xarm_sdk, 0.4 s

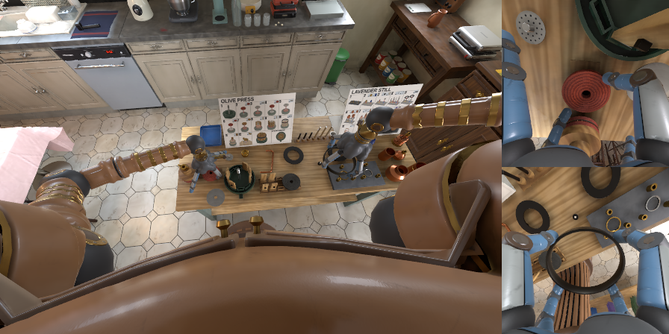R 421 -463 1022, 0 0 -100, -96 -27 0, 140, tips 0 -79 180, 79 0 179, 0 80 179, -80 0 179. L 511 183 840, 0 0 -100, -65 -76 0, 94, tips 0 57 179, 144 0 160, 0 -57 179, -146 0 157. Base. Camera 96 -9 1743, 42 -4 -91, -11 -99 0
right.set_servo_cartesian([421.2, -463.4, 1021.6, 180.0, 0.0, -74.4])
right.set_gripper_position(610)
right.move_thumb(0.0, -79.3, 179.7)
right.move_index(79.5, 0.3, 178.8)
right.move_middle(0.2, 80.4, 179.0)
right.move_ring(-80.0, -0.1, 179.0)
left.set_servo_cartesian([510.8, 182.6, 840.2, 179.8, 0.1, -40.6])
left.set_gripper_position(407)
left.move_thumb(0.0, 56.6, 179.0)
left.move_index(143.7, 0.0, 159.6)
left.move_middle(0.0, -56.7, 179.0)
left.move_ring(-146.3, 0.1, 157.3)
base.move(0.0, 0.0, 0.0)

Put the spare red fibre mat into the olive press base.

right.set_servo_cartesian([421.2, -463.2, 1022.4, 180.0, -0.1, -74.4])
right.set_gripper_position(545)
right.move_thumb(-1.0, -61.3, 179.2)
right.move_index(46.5, 3.4, 174.8)
right.move_middle(-1.8, 43.5, 175.1)
right.move_ring(-42.1, 4.8, 173.9)
left.set_servo_cartesian([510.7, 182.6, 840.4, 179.9, 0.0, -40.6])
left.set_gripper_position(369)
left.move_thumb(0.0, 51.6, 178.0)
left.move_index(145.8, 0.0, 157.6)
left.move_middle(0.0, -49.7, 178.0)
left.move_ring(-144.3, 0.1, 159.3)
base.move(0.1, 0.0, 0.0)
